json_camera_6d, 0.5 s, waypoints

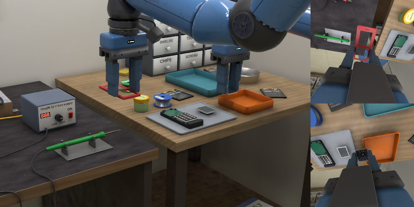R 189 -43 1253, -3 94 33, 79 -18 59, 33. L -69 -34 1052, -3 94 33, 79 -18 58, 46. Base. Camera 439, 2 -94 -34
{"right": {"position": [0.189, -0.043, 1.253], "rotation": [-0.613, -0.281, 0.739, 0.790, -0.180, 0.587], "gripper": 0.033}, "left": {"position": [-0.069, -0.034, 1.052], "rotation": [-0.609, -0.281, 0.742, 0.793, -0.183, 0.581], "gripper": 0.046}, "base": [0.000, 0.000, 0.000]}

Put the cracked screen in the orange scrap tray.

{"right": {"position": [0.245, -0.049, 1.281], "rotation": [-0.606, -0.282, 0.744, 0.795, -0.183, 0.578], "gripper": 0.029}, "left": {"position": [-0.069, -0.034, 1.052], "rotation": [-0.614, -0.276, 0.740, 0.789, -0.185, 0.586], "gripper": 0.035}, "base": [-0.001, -0.001, 0.000]}
